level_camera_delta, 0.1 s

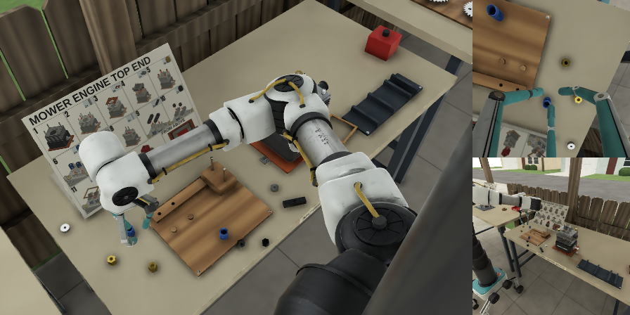R -240 945 526, 2 100 3, -87 3 -50, 32, tips 0 -23 200, 19 11 200, -19 11 199. Base. Camera 1024, 0 79 62, 100 0 0

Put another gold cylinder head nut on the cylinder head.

R445520462497465501501t500501500i500500500m500500500 B500500500
